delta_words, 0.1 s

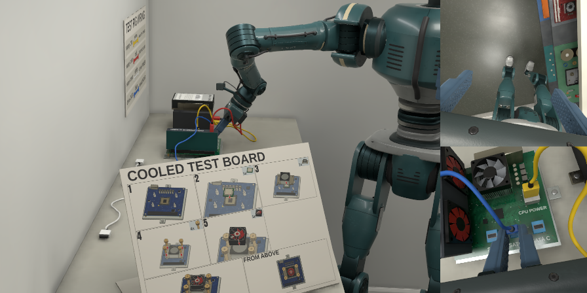R 6 622 1939, -58 81 1, 3 1 100, 15. L 561 325 1325, 0 100 0, -87 0 49, 110. Base. Camera 678, 1 33 95, 100 -3 0

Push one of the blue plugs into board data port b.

R left 1 down 11 near 1 tipright 1 close 15 L left 1 away 1 tipaway 0 B500500500
